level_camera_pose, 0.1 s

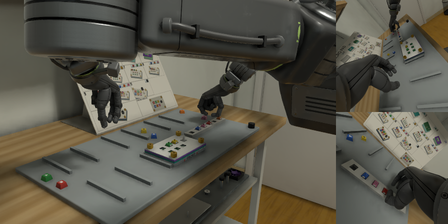R 145 315 967, 0 100 0, -79 -1 61, 5, tips 15 27 90, 15 52 91, 6 37 62, -8 34 55, -18 32 50. L -123 221 639, 0 100 0, -32 0 -95, 21, tips 13 -23 104, 20 -56 106, 5 -57 105, -9 -34 55, -18 -33 50. Base. Camera 361, 1 30 95, 100 -3 0
R536579492500600500421499561005t500500500i500500500m500500500r500500500l500500500 L469555410500600500468500405021t500500500i500500500m500500500r500500500l500500500 B500500500

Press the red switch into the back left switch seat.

R536581492499600500421499561004t500501500i500499500r500500499l500500499 L469555410500600500468500405022l501500499
